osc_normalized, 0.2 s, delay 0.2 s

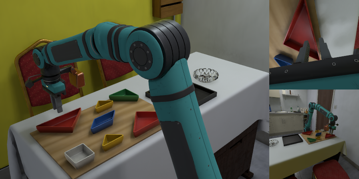R 794 139 81, 0 -1 -100, 100 10 0, 26. Camera -222 442 672, 74 -50 -46, -57 -82 -4

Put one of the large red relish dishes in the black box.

[0.000, 0.002, -0.070, 0.000, 0.000, 0.000, 0.53]
